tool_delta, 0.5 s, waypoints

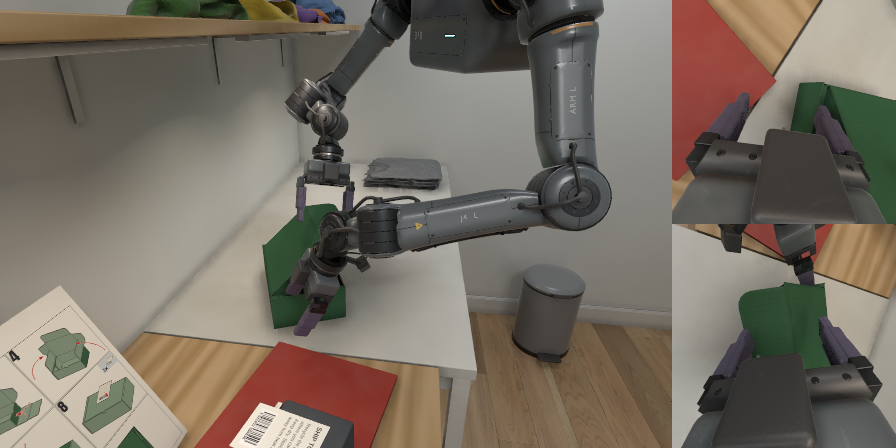R -37 371 829, -9 89 -44, -95 -21 -23, 94. L -89 499 674, -46 88 13, -22 -25 94, 94. Base. Camera 582, -1 42 91, 100 3 0

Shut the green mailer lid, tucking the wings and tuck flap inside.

R484501536500500500500 L496497508501500499500 B500500500
